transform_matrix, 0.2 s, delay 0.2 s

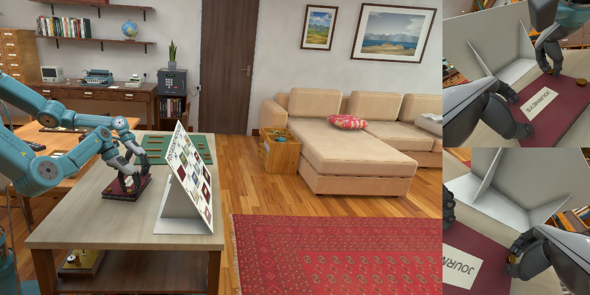R 493 -150 843, 0 -1 -100, 63 -78 0, 25, tips 15 26 125, 24 66 125, 7 67 125. L 552 -7 842, -21 -27 -94, -66 74 -6, 59, tips 18 -10 124, 21 -83 125, 5 -84 125. Base. Camera 293 -1109 1388, 49 79 -36, 86 -51 6
right matrix: 0.776 0.631 -0.001 0.493 0.631 -0.776 -0.007 -0.150 -0.005 0.005 -1.000 0.843; gripper: 0.025; thumb: 0.015 0.026 0.125; index: 0.024 0.066 0.125; middle: 0.007 0.067 0.125
left matrix: -0.717 -0.664 -0.212 0.552 -0.611 0.745 -0.270 -0.007 0.337 -0.064 -0.939 0.842; gripper: 0.059; thumb: 0.018 -0.010 0.124; index: 0.021 -0.083 0.125; middle: 0.005 -0.084 0.125
base: 0.000 0.000 0.000

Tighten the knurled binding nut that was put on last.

right matrix: 0.730 0.684 -0.003 0.494 0.684 -0.730 0.001 -0.149 -0.001 -0.003 -1.000 0.843; gripper: 0.027; index: 0.024 0.067 0.125; middle: 0.007 0.068 0.125
left matrix: -0.716 -0.664 -0.215 0.550 -0.612 0.745 -0.266 -0.005 0.337 -0.058 -0.940 0.835; thumb: 0.015 -0.010 0.124; index: 0.021 -0.084 0.125; middle: 0.004 -0.083 0.125
